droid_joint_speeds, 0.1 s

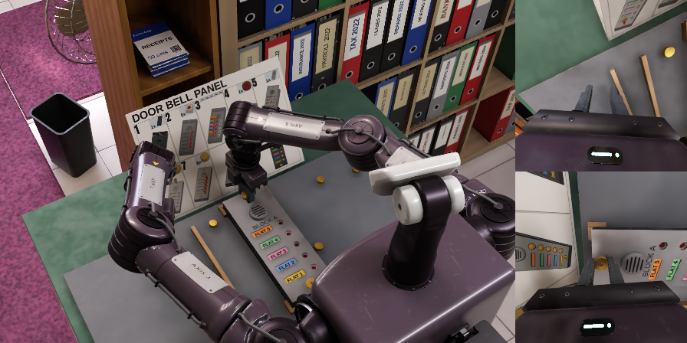R joints 87 -5 -114 32 -74 18 36, 624 -52 59, 0 0 -100, -100 -7 0, 24. L joints 99 20 -127 60 -64 24 -79, 617 207 80, 0 0 -100, -53 -85 0, 32. Torso joints 812. Base. Camera -305 503 1441, 54 -34 -77, -54 -84 0

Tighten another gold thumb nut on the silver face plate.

[0.13, 0.05, -0.36, 0.26, 0.19, 0.32, 1.86, 1.00, 0.00, 0.00, 0.00, 0.00, 0.00, 0.00, 0.00, 0.71, -0.002, 0.000, 0.000, 0.00]
